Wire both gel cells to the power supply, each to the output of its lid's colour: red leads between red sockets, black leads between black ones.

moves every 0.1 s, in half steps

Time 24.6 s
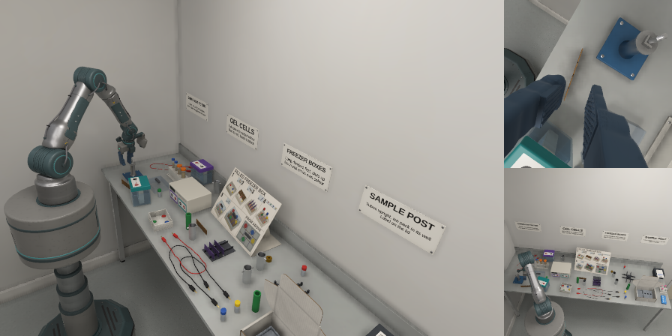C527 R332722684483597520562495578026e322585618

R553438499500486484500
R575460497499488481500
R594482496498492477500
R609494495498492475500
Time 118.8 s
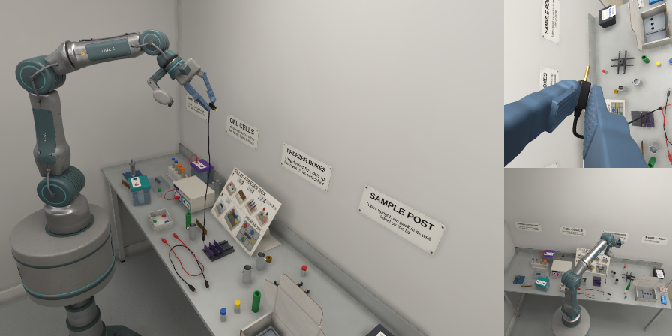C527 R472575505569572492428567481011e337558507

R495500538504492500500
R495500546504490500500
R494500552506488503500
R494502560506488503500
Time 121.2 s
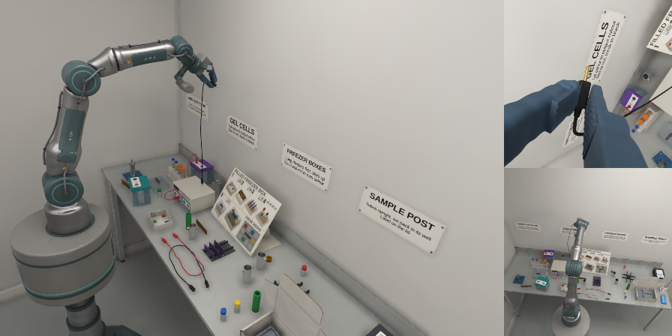C527 R462581619543565563445574461011e358562524

R487500565511492500500
R489500556510492502500
R488500550508492501500
R491498542508494501500
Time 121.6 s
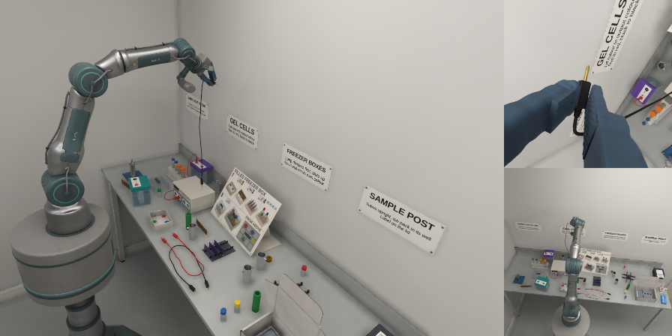C527 R461582632538561569447576462011e362564529

R491498536508496501500
R492498529506496501500
R493498523506498501500
R495498516
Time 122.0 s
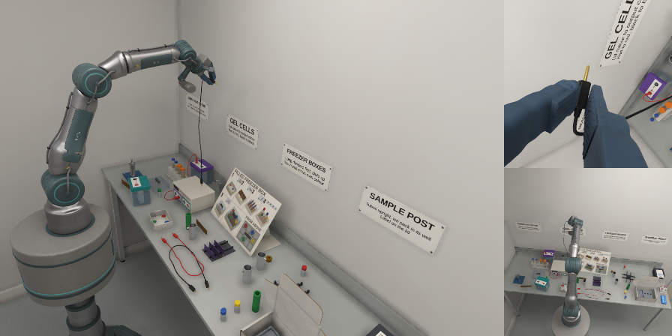C527 R460582638537559572447577464011e363565532

R494498509503498500500
hold
hold
hold
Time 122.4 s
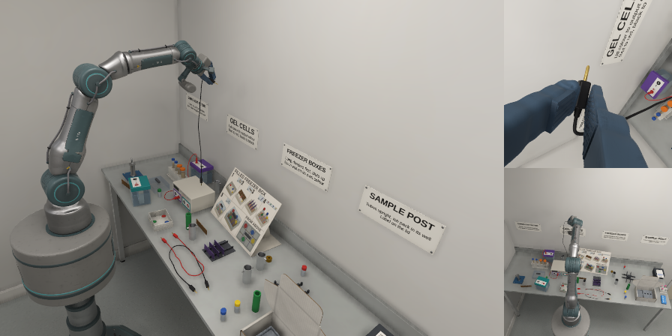C527 R459582639536558573447577465011e364565532

hold
hold
R499498496
hold
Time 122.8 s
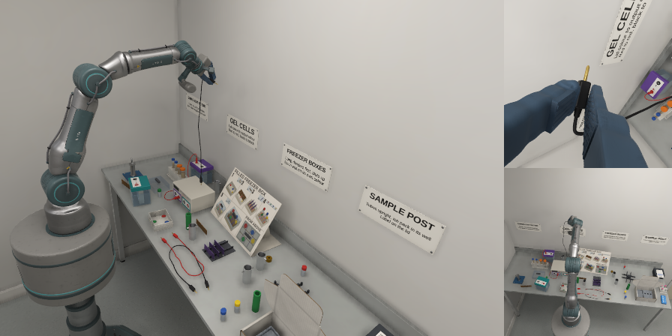C527 R459582639536558573447577465011e364565532

hold
hold
hold
hold
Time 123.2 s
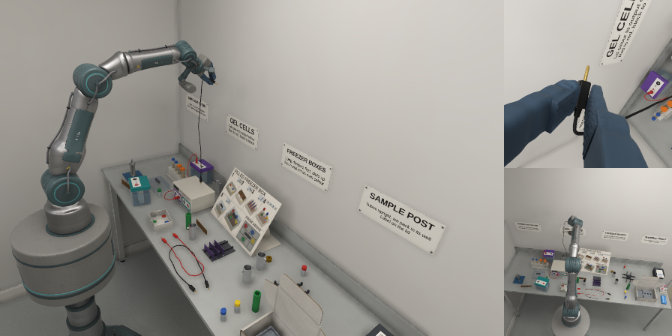C527 R459582639536558573447577465011e364565532

hold
hold
hold
hold
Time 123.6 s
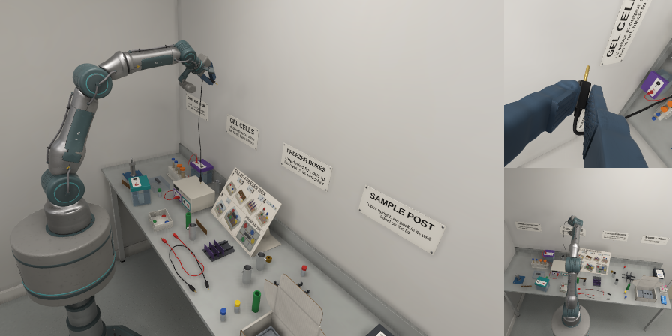C527 R459582639536558573447577465011e364565532

R498498497
R498504497
R499512496500500503500
R499522496498500507500
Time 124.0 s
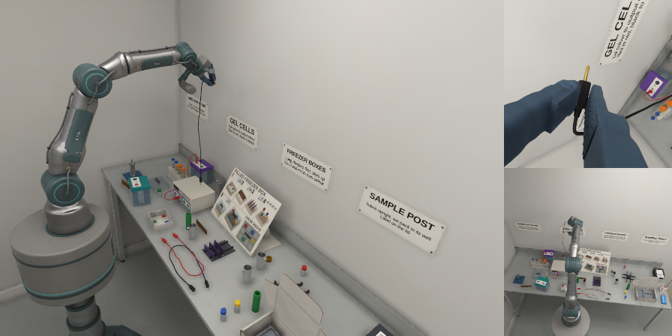C527 R459584639535558573446577465011e364565532

R500534497496500508500
R500548497496498511500
R499558496494498515500
R499568496495498519500
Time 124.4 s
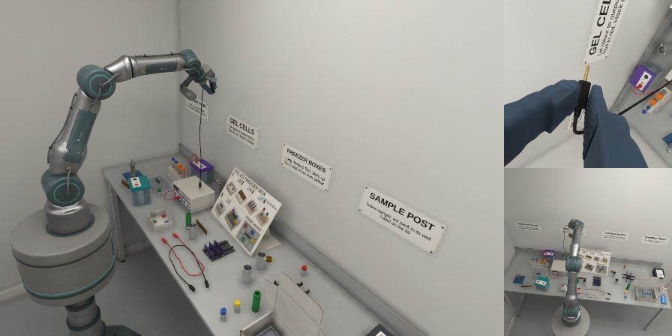C527 R460596639529565571439569461011e366566533

R499576498496498521500
R497588505496498524500
R494590512497498525500
R491594520499498527500
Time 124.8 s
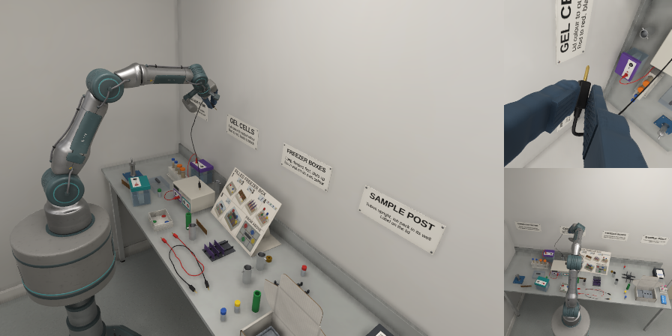C527 R459615641515570569428556459011e372570537

R486592527502498527500
R485588537505498527500
R486584544507500526500
R483582553509502524500
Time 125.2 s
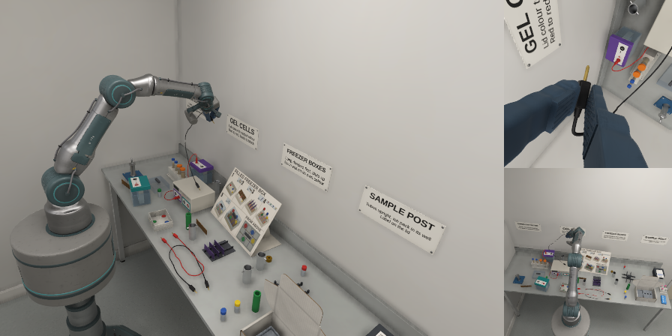C527 R457635650501569572418542460011e380576543

R481578559511502526500
R480576565512502524500
R480574570513504524500
R478576570513506524500
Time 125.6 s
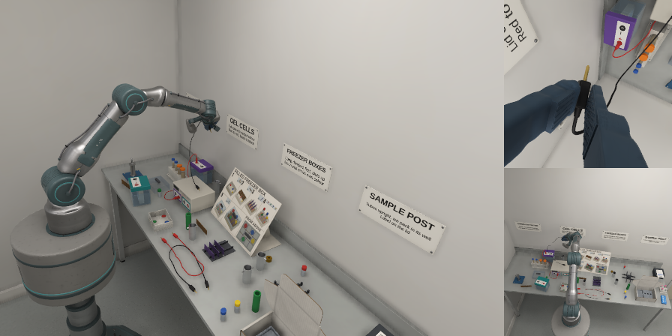C527 R452652664491563577411529465011e387585553

R478576569511508523500
R478576567510508522500
R476576567511508521500
R477578564512510521500
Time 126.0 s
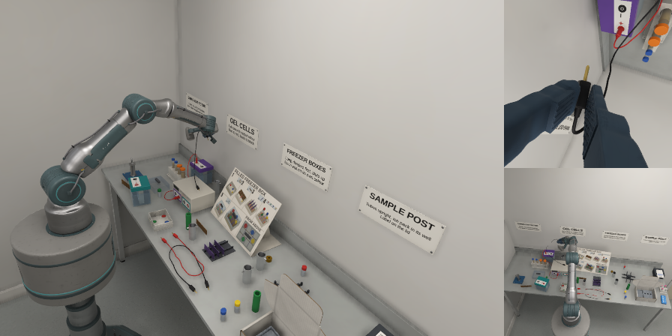C527 R448670680486555583405516473011e392597563

R478578564510512521500
R478578563508512518500
R477578562508512515500
R479578558507512514500
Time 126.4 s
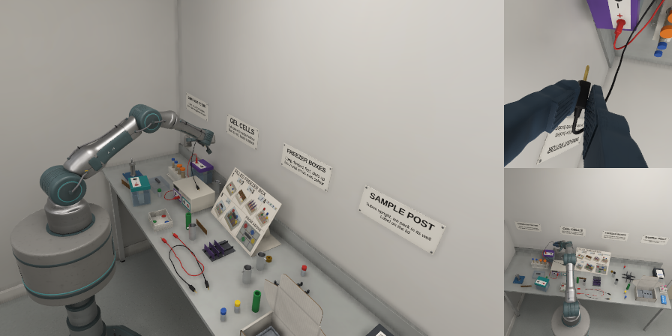C527 R443688694486548587402505482011e394610573

R479578552506510513500
R483576543506510510500
R485572536505510507500
R488566528503508507500
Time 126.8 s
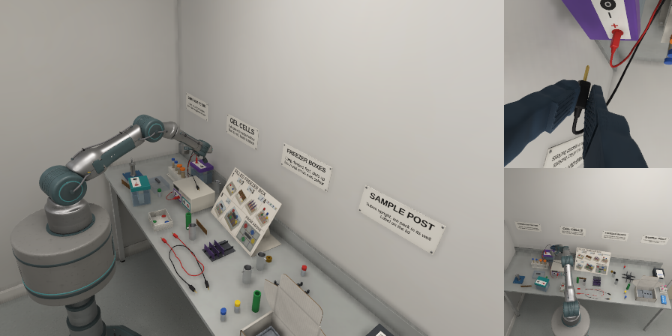C527 R440704704489544589401498489011e395624581

R487560523504506504500
R491550515502506502500
R494542508
R496530504
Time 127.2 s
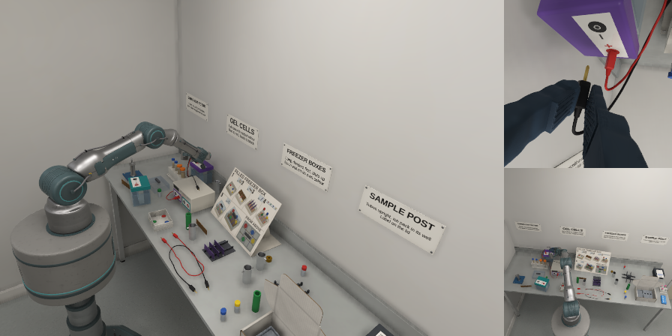C527 R438715707491544590400496492011e394634585

R496524500
R498514498
R498508496502502500500
hold
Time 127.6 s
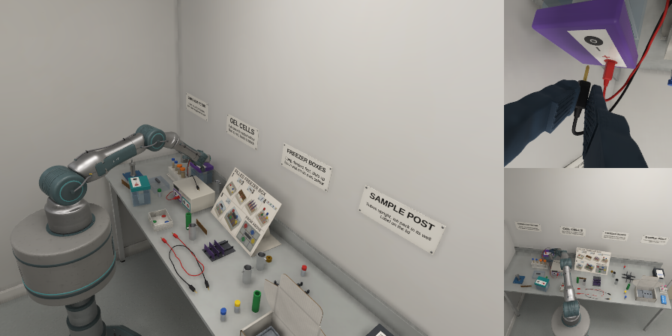C527 R438719708491543590400496492011e395638586

hold
hold
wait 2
R500494494
hold
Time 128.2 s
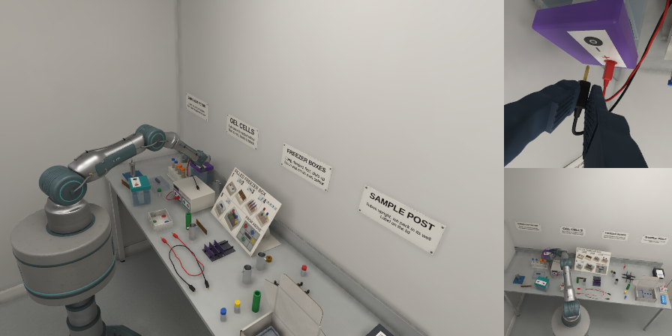C527 R438719707492543590400496492011e395638586

hold
hold
R498504496500500502500
R500512496
R500522496502500502500
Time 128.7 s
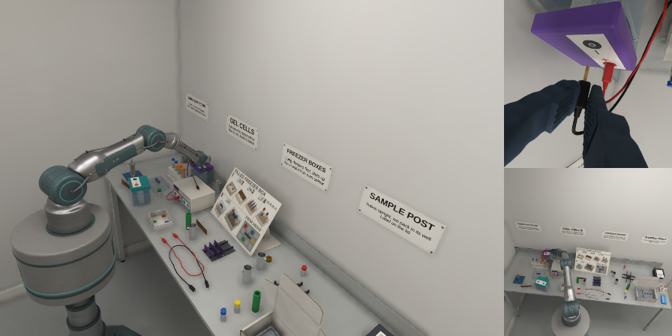C527 R438721707491543590400496492011e395639586

R500526494
R498522494
R498516496
R498518496
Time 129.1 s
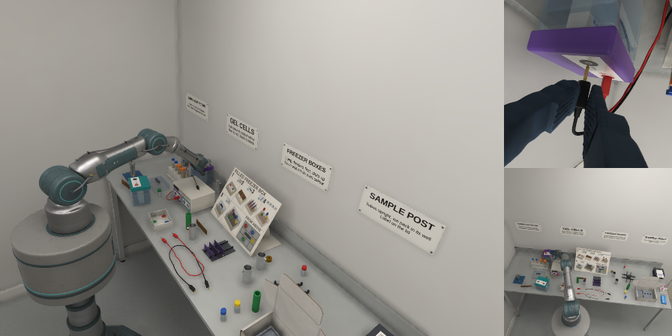C527 R438726707491542590400495492011e396643587

R498520496
R498522496
R498530496
R500526496
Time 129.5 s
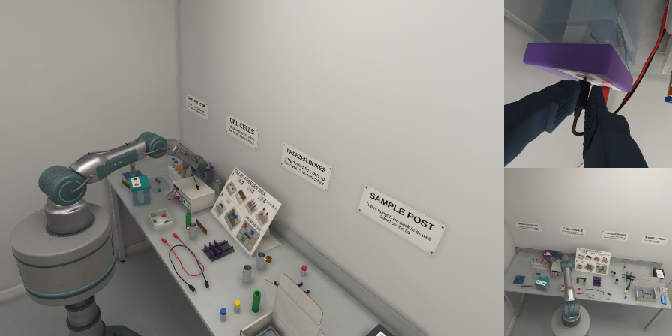C527 R438730707491541591400495492011e396647587

R500528496
hold
R498520496
hold
hold
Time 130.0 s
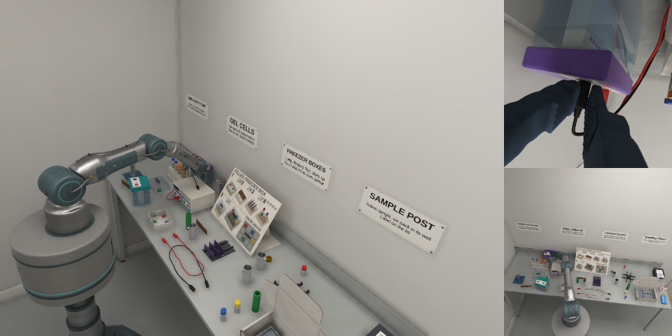C527 R438731707491541591400495492011e396649587

R498510496
R498502496496500502510
R498500496496500502508
hold
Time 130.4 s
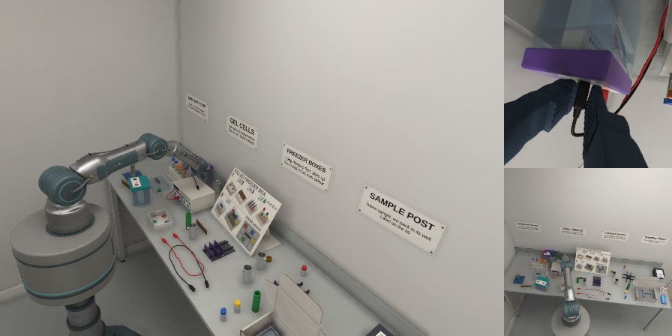C527 R438731707490542590401495491014e396648587

hold
hold
R498496494
hold
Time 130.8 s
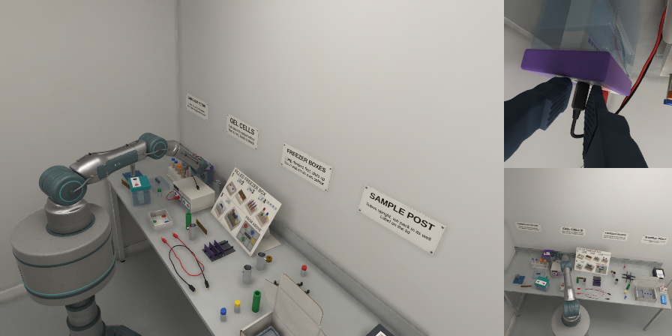C527 R438731707490542590400494492019e396648587

R498492490
R498488482
R499478470
R503470458
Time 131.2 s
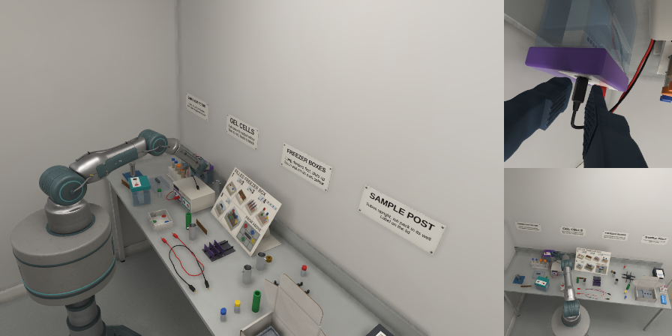C527 R438729703490542590400494492019e397643586

R505458450
R505454450
R503460460
R501472474
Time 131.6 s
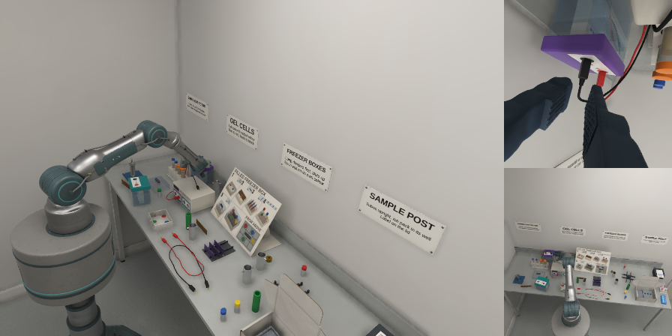C527 R439721694491542590400494492019e398631581

R500484486
hold
hold
hold
R496496494498498496500
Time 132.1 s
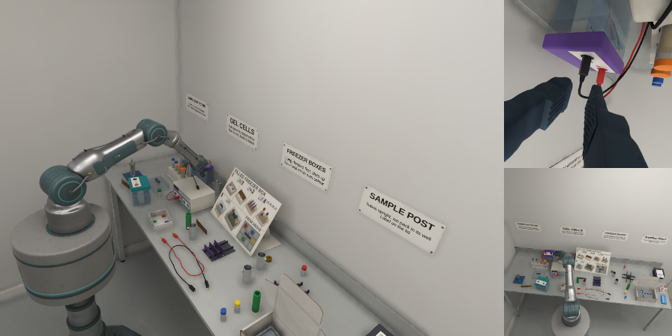C527 R440720693490542590400494492019e398629581

R494494490496496492500
R492490486494490488500
R491490482491486484500
R489490475488482479500
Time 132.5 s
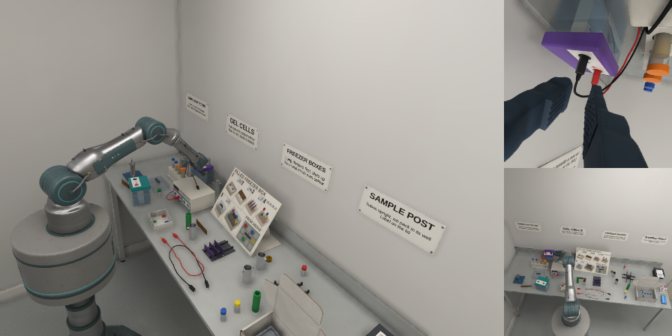C527 R438719691488547587401502485019e397626580

R486488470487480475500
R486486470486478472500
R487488470486478472500
R487488470486478472500
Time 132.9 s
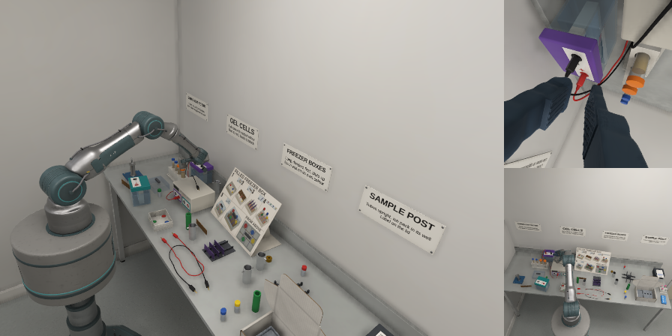C527 R436717685486558580407519469019e395619578

R487486469486478474500
R488486470487476475500
R488486471487476472503
R488488470488478473500
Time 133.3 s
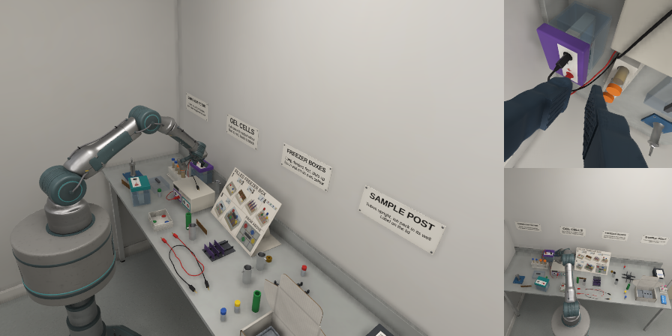C527 R434715680485567573417532454019e393612576

R485488471488478474500
R490486470488476474500
R489488471486476473500
R489486471487476475500
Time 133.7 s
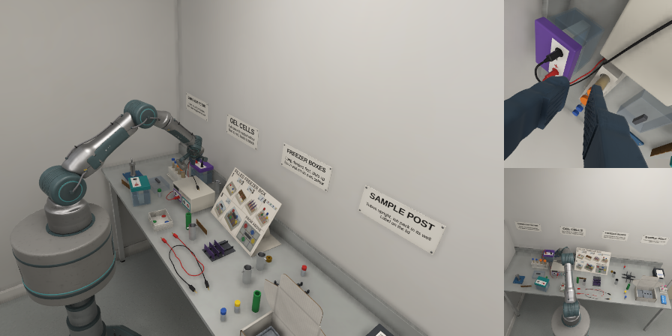C527 R431712674488577562437543435022e389605574

R488486470486476476500
R489486470487476475500
R490488472489474474500
R489488472488474475500
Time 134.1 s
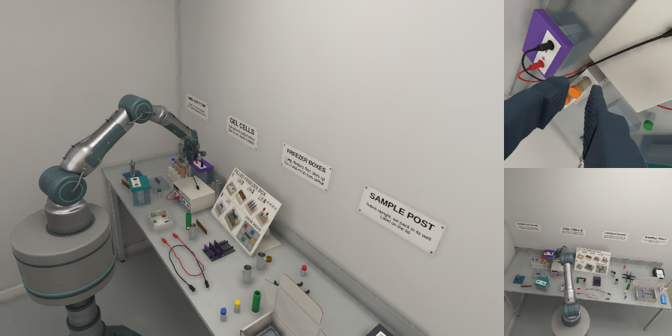C527 R429710668492584553459546421022e385600572

R490486472488474477500
R489484470487474477500
R489486470488474476500
R489486472487474476500
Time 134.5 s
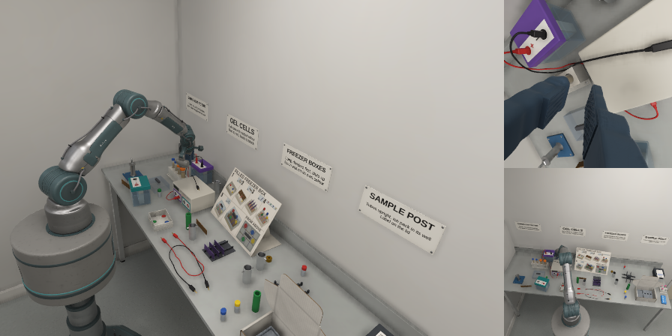C527 R427708663498589545484544412022e381595571

R490488471487474478503
R491486471488474477500
R491486468487472478500
R488482468488472478500
